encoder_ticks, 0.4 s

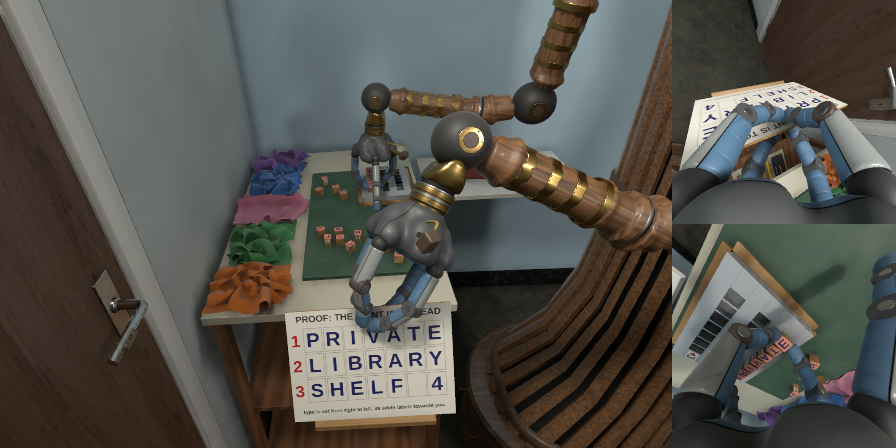R joints 65 7 -60 97 2 -96 -8, 576 -341 843, 6 -7 -100, 100 6 6, 19, tips 0 -19 179, 136 0 165, 0 19 179, -136 0 165. L joints -49 -11 49 125 -19 -88 -141, 587 403 1028, 48 43 -76, 58 49 65, 4, tips 0 12 176, 11 0 175, 0 -12 176, -11 -1 176. Torso joints 557. Base. Camera 575 835 1484, 9 -83 -55, -100 -6 -8
2784,2123,1363,3151,2070,954,1959,19,0,-19,179,136,0,165,0,19,179,-136,0,165,1490,1923,2606,3472,1832,1050,443,4,0,12,176,11,0,175,0,-12,176,-11,-1,176,557,0,0,2048

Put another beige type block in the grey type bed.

2752,2181,1378,3101,2163,926,1984,3,0,-17,177,136,0,165,0,16,178,-136,0,165,1490,1921,2604,3474,1831,1049,444,0,-5,-10,160,-23,-18,145,18,26,141,22,14,148,557,0,0,2048
